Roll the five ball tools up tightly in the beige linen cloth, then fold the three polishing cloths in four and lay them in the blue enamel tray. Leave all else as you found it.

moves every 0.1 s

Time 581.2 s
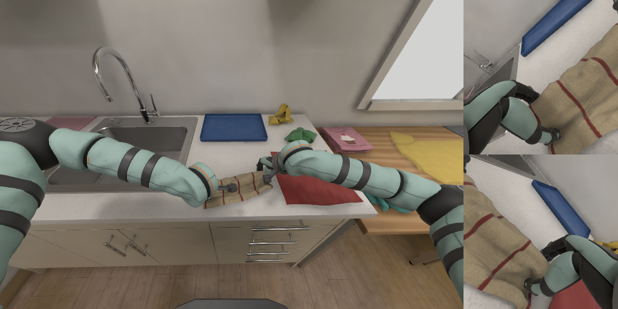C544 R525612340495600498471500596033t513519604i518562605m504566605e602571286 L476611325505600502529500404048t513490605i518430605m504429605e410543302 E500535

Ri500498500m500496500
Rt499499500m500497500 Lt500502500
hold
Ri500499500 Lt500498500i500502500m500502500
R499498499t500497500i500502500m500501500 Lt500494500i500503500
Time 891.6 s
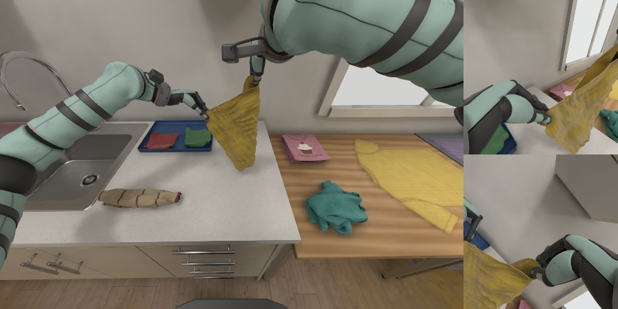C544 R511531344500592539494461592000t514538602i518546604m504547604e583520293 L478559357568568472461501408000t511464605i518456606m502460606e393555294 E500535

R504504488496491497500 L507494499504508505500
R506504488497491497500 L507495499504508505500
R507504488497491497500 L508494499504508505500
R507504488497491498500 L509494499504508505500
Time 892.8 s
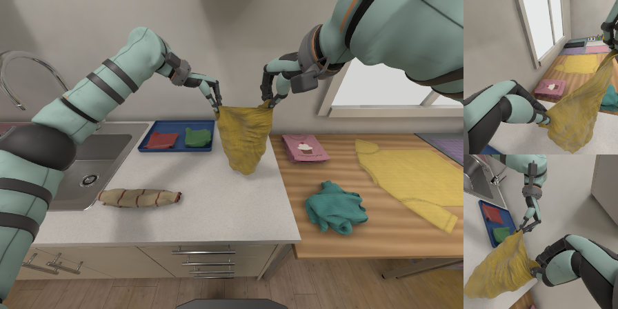C544 R518538330499596527451476584000t514538602i518546604m504547604e598528287 L487554357538585465429503430000t510464605i514456606m502460605e411546303 E500535

R505504488497491497500 L507494499503508505500
R506504489497491497500 L508494498503508504500
R506503489497491498500 L508494499504508504500
R505504488497491497500 L507494499504508505500
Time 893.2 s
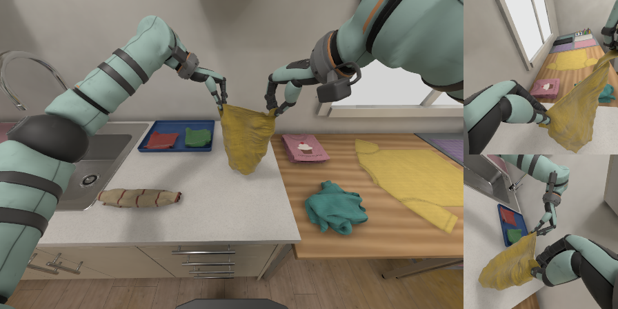C544 R520540325500597523439482577000t514538603i518546604m504547604e602530285 L491552357528589465420501440000t510464605i514456606m502460605e418543305 E500535

R504504488498491497500 L508494498504508505500
R500504487498488497500 L511495497506510504500
R497504486497484497500 L516496496508512503500
R495504486497482497500 L518497495509513503500
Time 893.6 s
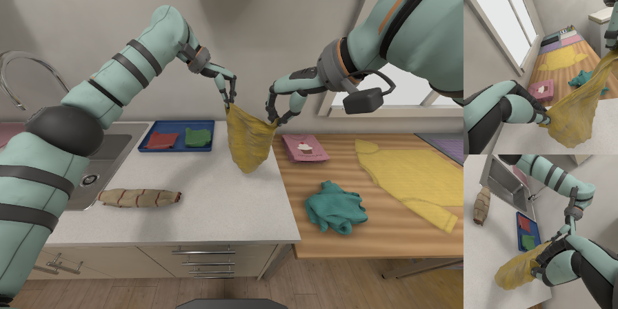C544 R520543320500598519424488563000t514538603i518546604m504547604e604533284 L496550356517594471411502454000t510464605i514456606m502460606e426540306 E500535

R495504486498482497500 L518498495509513503500
R495504485498482497500 L518497496509512502500
R495504485497482498500 L517497495509512502500
R494504485497483498500 L517497495509513503500
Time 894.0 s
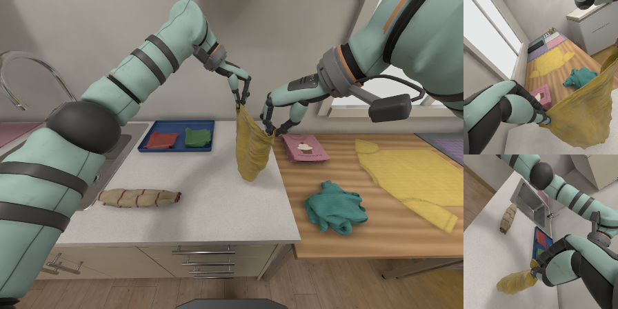C544 R518545313499599515409493540000t514538603i518546604m504547604e603537285 L504550355508598481404503472000t510464605i514456606m502460606e435538307 E500535

R494505485498483497500 L518497495509513503500
R495505486498482497500 L517497495509513502500
R495504486497482497500 L517497495509513502500
R494505485497482497500e491510509 L517498495509513503500
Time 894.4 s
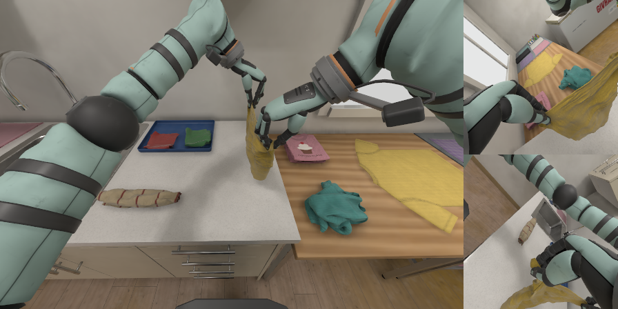C544 R516548307500599512401498514000t514538603i518546604m504546604e601540288 L512550354502600494400502493000t510464605i514457606m502460606e445535306 E500535

R494504486498484497500e491510509 L515497495508512502500
R496502491499490498500 L508498496505507501500
L501498498
hold
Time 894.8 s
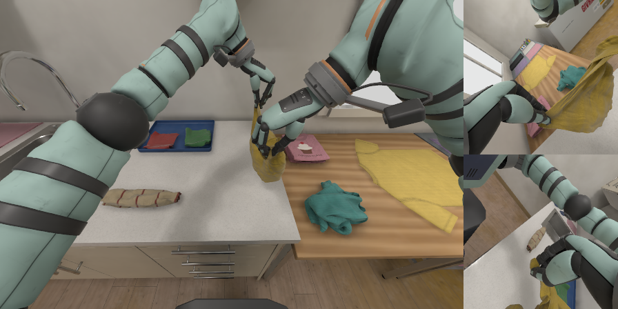C544 R515549305500599511400500501000t514537603i518546604m504546603e599542290 L516549353500600500400500502000t510464605i515457606m502460606e450534305 E500535

hold
R499498498
hold
hold
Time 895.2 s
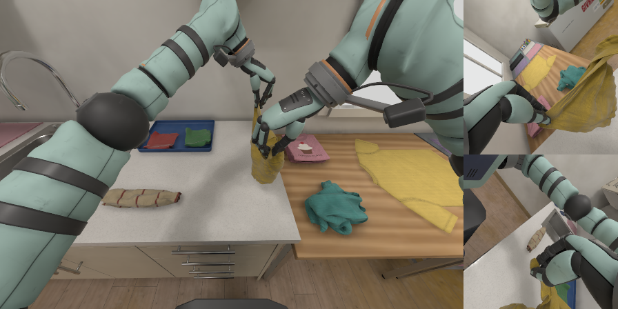C544 R515549305500599510400500501000t514537603i518546604m504546603e599542290 L516549353500600500400500502000t510464605i515457606m502460606e450534305 E500535

hold
hold
hold
hold
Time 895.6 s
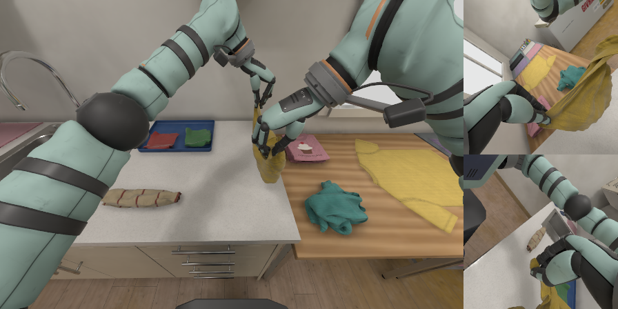C544 R515549305500599510400500501000t514537603i518546604m504546603e599542290 L516549353500600500400500502000t510464605i515457606m502460606e450534305 E500535

hold
hold
hold
hold
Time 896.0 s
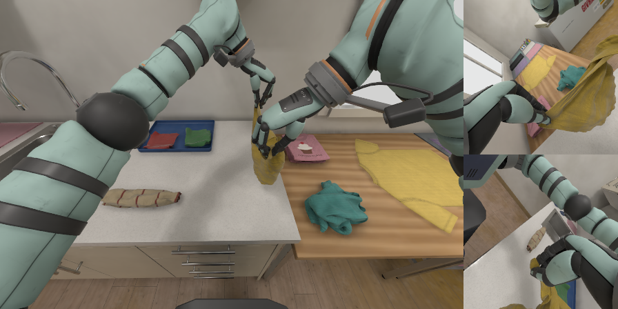C544 R515549305500599510400500501000t514537603i518546604m504546603e599542290 L516549353500600500400500502000t510464605i515457606m502460606e450534305 E500535

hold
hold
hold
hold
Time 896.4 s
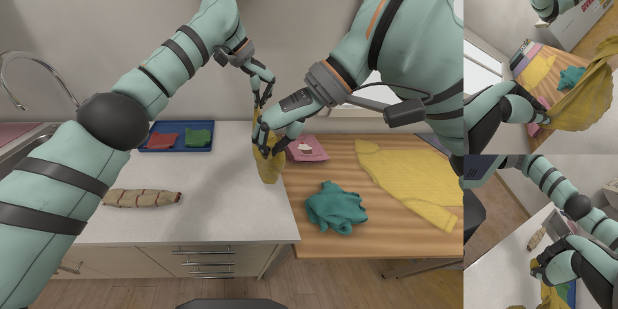C544 R515549305500599510400500501000t514537603i518546604m504546603e599542290 L516549353500600500400500502000t510464605i515457606m502460606e450534305 E500535

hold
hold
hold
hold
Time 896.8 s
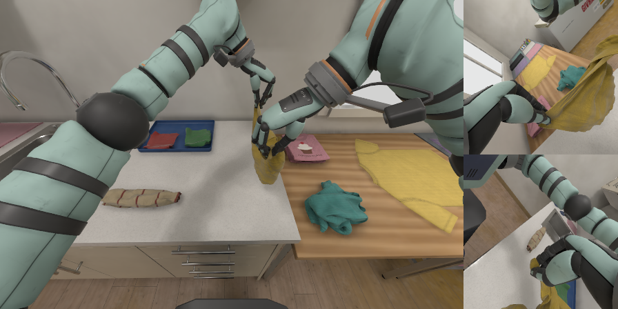C544 R515549305500599510400500501000t514537603i518546604m504546603e599542290 L516549353500600500400500502000t510464605i515457606m502460606e450534305 E500535

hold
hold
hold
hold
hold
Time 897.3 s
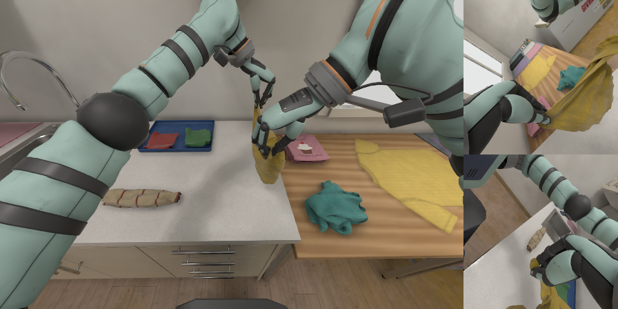C544 R515549305500599510400500501000t514537603i518546604m504546603e599542290 L516549353500600500400500502000t510464605i515457606m502460606e450534305 E500535

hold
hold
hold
R498504506506500500500 L494491501505499500500
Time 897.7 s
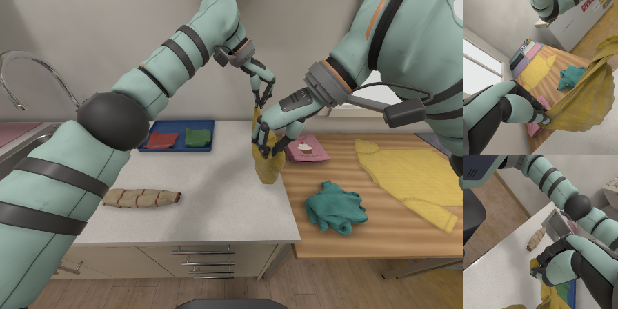C544 R515549305500599510400500501000t514537603i518546604m504546603e599542290 L516549353500600500400500502000t510464605i515457606m502460606e450534305 E500535

R496510514512500500500 L489483503510499500500
R496512517515501500500 L488481504511500500500
R496512518516501500500 L488481504511500500500
R496512518515501500500 L489481504511500499500
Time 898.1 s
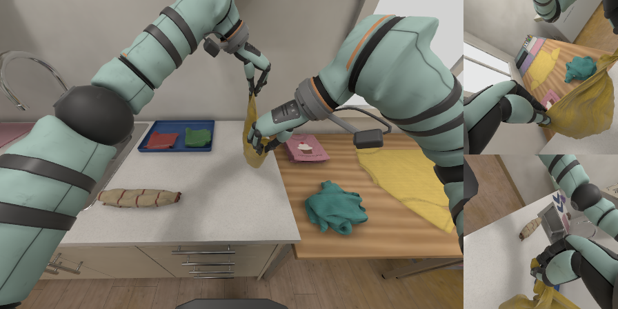C544 R514555313500595531400500501000t514538603i518546604m504546604e598548291 L512542356500599516400500502000t510464605i514456606m502460606e445531305 E500535

R497512518515501500500i499491497 L489481504511500500500
R497512518515500500500 L489482504511500500500
R496512517515500500500 L490482503511500500500
R496509516513500499500i500491496 L492485502509500500500e491494498
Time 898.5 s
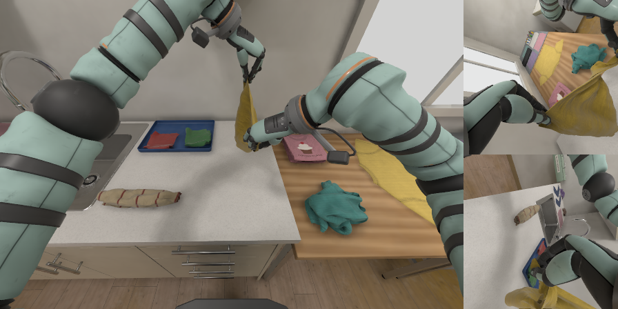C544 R513561323501585553400500502000t513537603i517546605m504546604e597557292 L507533359500594534400500502000t510464605i514456606m502460606e439529305 E500535

R495504514511500499500t501511495 L493487502507500500500
R494502514511500500500m500498499e492519503 L494488501507500500500
R495503514511500500500 L494488501507500500500
R495503514511500500500 L495489501507500499500
